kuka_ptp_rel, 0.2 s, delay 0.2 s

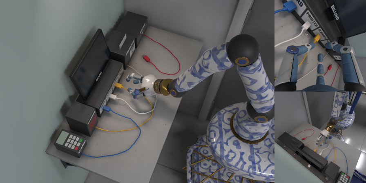R joints 11 21 2 134 28 -34 47, 565 -147 97, 74 -38 -55, -16 -90 41, 35, tips 0 -26 147, 21 12 146, -22 13 147. Torso joints 470. Camera 493 611 1300, 3 -51 -86, -100 -6 0

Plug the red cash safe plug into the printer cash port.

PTP_REL {A1 3.63, A2 0.29, A3 -1.84, A4 0.57, A5 -2.00, A6 -0.51, A7 2.00}
GRIP(35.3)
